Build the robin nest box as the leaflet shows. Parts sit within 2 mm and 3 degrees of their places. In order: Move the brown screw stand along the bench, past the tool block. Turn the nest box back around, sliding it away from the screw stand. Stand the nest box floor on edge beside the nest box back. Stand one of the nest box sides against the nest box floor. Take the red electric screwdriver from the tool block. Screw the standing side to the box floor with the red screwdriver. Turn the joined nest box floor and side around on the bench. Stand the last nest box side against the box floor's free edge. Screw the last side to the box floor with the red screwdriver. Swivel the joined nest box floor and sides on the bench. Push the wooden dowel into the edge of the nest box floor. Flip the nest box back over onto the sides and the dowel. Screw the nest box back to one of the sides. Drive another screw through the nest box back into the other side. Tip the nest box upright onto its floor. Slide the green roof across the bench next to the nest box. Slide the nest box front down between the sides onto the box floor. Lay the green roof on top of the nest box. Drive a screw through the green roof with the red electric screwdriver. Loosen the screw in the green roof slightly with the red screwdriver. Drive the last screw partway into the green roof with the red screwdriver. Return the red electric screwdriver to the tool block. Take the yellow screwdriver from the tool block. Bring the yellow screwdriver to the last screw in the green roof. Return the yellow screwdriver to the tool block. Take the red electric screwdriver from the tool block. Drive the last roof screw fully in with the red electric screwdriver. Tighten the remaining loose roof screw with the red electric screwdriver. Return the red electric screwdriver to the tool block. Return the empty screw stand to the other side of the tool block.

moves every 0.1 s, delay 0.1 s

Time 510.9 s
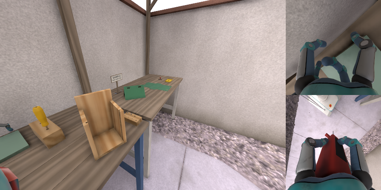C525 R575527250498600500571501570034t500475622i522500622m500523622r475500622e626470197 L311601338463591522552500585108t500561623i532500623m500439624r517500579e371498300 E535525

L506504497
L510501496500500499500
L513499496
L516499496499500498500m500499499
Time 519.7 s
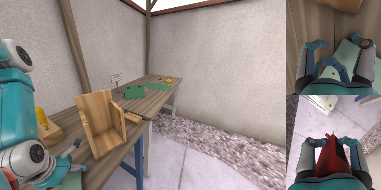C525 R575527250498600500571501570034t500475622i522500622m500523622r475500622e626470197 L430603301492593536598500521110t500561623i532500623m500438623r517500579e400504324 E535525

Rm501452450 L488498513
Rm501452450 L486498506
Rm501452450 L484499499
Rm501452450 L483499493
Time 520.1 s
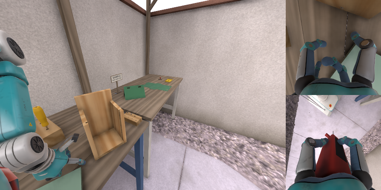C525 R575527250498600500571501570034t500475622i522500622m500523622r475500622e626470197 L424603304492593536598500521109t500561623i532500623m500439623r517500579e396500323 E535525

Rm501452450 L484499491
Rm501452450 L488499490
Rm501452450 L491499490
Rm501452450 L497499492
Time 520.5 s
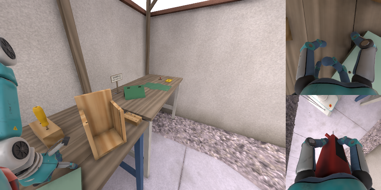C525 R575527250498600500571501570034t500475622i522500622m500523622r475500622e626470197 L419603301492593536598500521109t500561623i532500623m500439623r517500579e393500321 E535525

Rm501452450 L502499493
Rm501452450 L506499493
Rm501452450 L507499493
Rm502452450 L507499493
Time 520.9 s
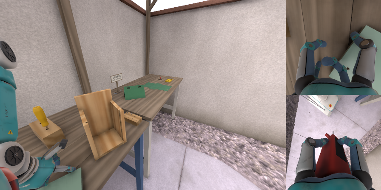C525 R575527250498600500571501570034t500475622i522500622m500523622r475500622e626470197 L421603298492593536598500521109t500561623i532500623m500439623r517500579e394503321 E535525

Rm502452450 L507499494t500505500
Rm502452450 L507499494t500509499
Rm502452450 L507499494t500511498
Rm502452450 L506499495t500510498
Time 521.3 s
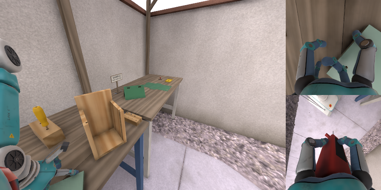C525 R575527250498600500571501570034t500475622i522500622m500523622r475500622e626470197 L423603295492593536598500522117t500569622i532500623m500439623r517500579e396505321 E535525

Rm502452450 L504499496t500505499
Rm502452450 Lt500498501
Rm502452450 L500499499t500489502
Rm502452450 Lt500484502
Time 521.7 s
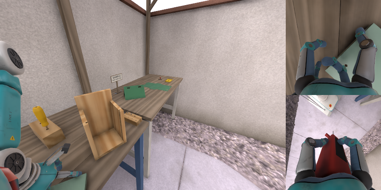C525 R575527250498600500571501570034t500475622i522500622m500523622r475500622e626470197 L425603294492593536598500522120t500572622i532500623m500439623r517500579e397507321 E535525

Rm502452450 Lt500489500
Rm502452450 Lt500497500
Rm502452450 L499496500
Rm502452450 L499492500t500502500
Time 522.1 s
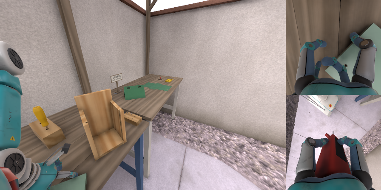C525 R575527250498600500571501570034t500475622i522500622m500523622r475500622e626470197 L425602294492593536598500521108t500560623i532500623m500439623r517500579e397506321 E535525

Rm502452450 L501488500499500500500
Rm502452450 L503485499497500500500
Rm502452450 L509483495494500500500
Rm502452450 L514484492490500500500
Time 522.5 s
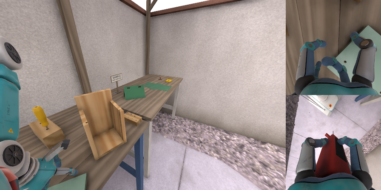C525 R575527250498600500571501570034t500475622i522500622m500523622r475500622e626470197 L426597294492595532598501521109t500561623i532500623m500439623r517500579e396502323 E535525

Rm502452450 L521487487486500499500
Rm502452450 L525490484483500499500
Rm502452450 L528492482482500499500
Rm502452450 L530493481481500499500
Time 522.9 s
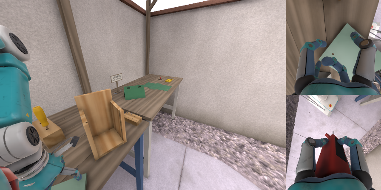C525 R575527250498600500571501570034t500475622i522500622m500523622r475500622e626470197 L435593288493599512598505521109t500561623i532500623m500439623r517500579e399498326 E535525

Rm502452450 L530493480480500500500
Rm502452450 L529494481481499500500
Rm502452450 L525494483483499499500
Rm502452450 L521495486486500499500
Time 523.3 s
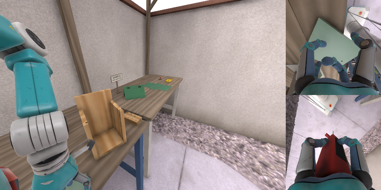C525 R575527250498600500571501570034t500475622i522500622m500523622r475500622e626470197 L449590278493598482598511519109t500561623i532500623m500439623r517500579e412497332 E535525

Rm502452450 L515496490490500500500
Rm502452450 L510497493493500500500
Rm502452450 L505498496
Rt500539470m502452450
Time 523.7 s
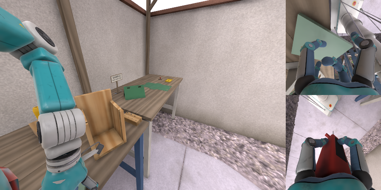C525 R575527250498600500571501570034t500475622i522500622m500523622r475500622e626470197 L454589275493595471598513517109t500561623i532500623m500439623r517500579e417496333 E535525

Rm502452450
Rm502452450
Rm502452450 B499500501
Rm502452450 B494500506
Rm502452450 B484499516
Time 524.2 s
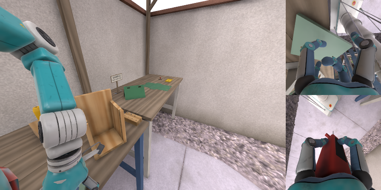C525 R575527250498600500571501570034t500475622i522500622m500523622r475500622e625470197 L454589275493595471598513518109t500561623i532500623m500439623r517500579e416496333 E535525

Rm502452450 B473500526
Rm502452450 L496498496 B462501532
Rm502452450 B453501544
R498497499m502452450 B445501558
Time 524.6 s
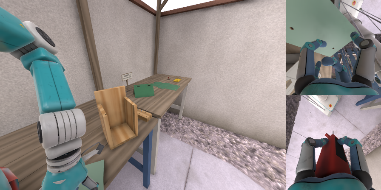C525 R575527250498600500571501570034t500475622i522500622m500523622r475500622e626470197 L453589275493595471598513518109t500561623i532500623m500439623r517500579e416496333 E535525

Rm502452450 B440501567
R499498500m502452450 L499499499 B436502575
Rm502452450 L499499499500499500500 B434502581
Rm502452450r550500450 B434502587
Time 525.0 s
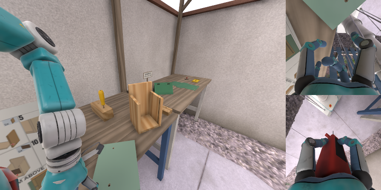C525 R574527250498600500571501570034t500475622i522500622m500523622r475500622e626471198 L453589275493595471598513518109t500561623i532500623m500439623r517500579e416496333 E535525

R500498500m502452450 B437502591
R500498501m502452450 B442502588
Rm502452450 B448503583
Rm502452450 B457503575
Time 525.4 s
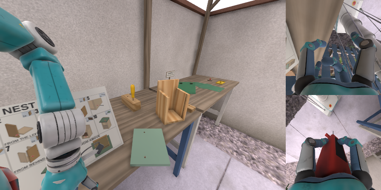C525 R574527251498600500571501570034t500475622i522500622m500523622r475500622e626471198 L453589275493595471597512518109t500561623i532500623m500439623r517500579e416496333 E535525

Rm502452450 B468504565
Rm502452450 B479504553
Rm502452450 B490504539
R502499501m502452450 L502499501
